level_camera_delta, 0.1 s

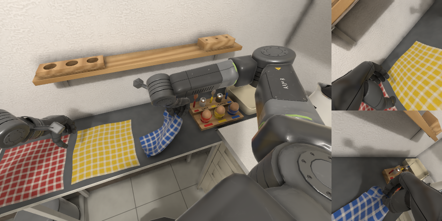R 31 448 416, 0 100 0, 54 0 84, 0, tips 16 44 122, 20 58 124, 5 57 125, -13 54 121, -28 56 109. L -360 468 312, 0 100 0, 3 0 -100, 46, tips 15 -16 124, 21 -77 125, 4 -78 125, -13 -78 122, -27 -81 109. Base. Head -34 46. Camera 577, 0 72 70, 100 0 0

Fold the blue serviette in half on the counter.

R492474502501484501500t501509496i500495498m500496498r500500500l500500500 L500498500500500500500t500499500i500499500m500500500r500500500l500500499 B500500500 E499499
